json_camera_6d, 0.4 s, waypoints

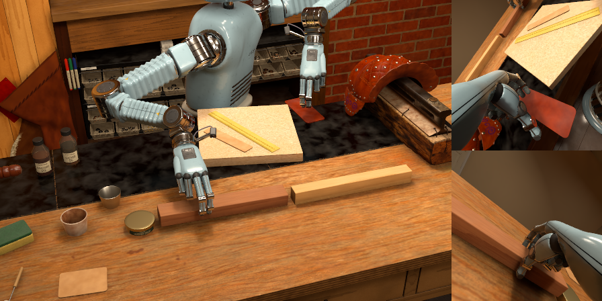R -61 139 1584, 8 93 35, 23 33 -92, 51, tips 15 55 128, 26 123 128, 7 124 128, -10 65 57, -22 62 51. L 272 -196 2036, 12 58 81, 14 -81 56, 89, tips 16 -36 129, 25 -141 128, 7 -143 127, -9 -63 71, -20 -61 62. Camera 1927, -3 -84 -54
{"right": {"position": [-0.061, 0.139, 1.584], "rotation": [0.971, -0.153, 0.185, 0.226, 0.325, -0.918], "gripper": 0.051, "thumb": [0.015, 0.055, 0.128], "index": [0.026, 0.123, 0.128], "middle": [0.007, 0.124, 0.128], "ring": [-0.010, 0.065, 0.057], "little": [-0.022, 0.062, 0.051]}, "left": {"position": [0.272, -0.196, 2.036], "rotation": [-0.984, -0.043, 0.174, 0.135, -0.815, 0.564], "gripper": 0.089, "thumb": [0.016, -0.036, 0.129], "index": [0.025, -0.141, 0.128], "middle": [0.007, -0.143, 0.127], "ring": [-0.009, -0.063, 0.071], "little": [-0.020, -0.061, 0.062]}}

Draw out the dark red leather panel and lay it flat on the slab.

{"right": {"position": [-0.061, 0.138, 1.584], "rotation": [0.971, -0.154, 0.184, 0.226, 0.326, -0.918], "gripper": 0.036, "thumb": [0.015, 0.061, 0.127], "index": [0.025, 0.118, 0.128], "middle": [0.007, 0.119, 0.127], "ring": [-0.010, 0.065, 0.057], "little": [-0.021, 0.062, 0.051]}, "left": {"position": [0.264, -0.199, 2.042], "rotation": [-0.898, -0.195, 0.394, 0.400, -0.733, 0.550], "gripper": 0.092, "thumb": [0.016, -0.034, 0.127], "index": [0.025, -0.143, 0.128], "middle": [0.007, -0.143, 0.127], "ring": [-0.009, -0.063, 0.072], "little": [-0.020, -0.061, 0.063]}}
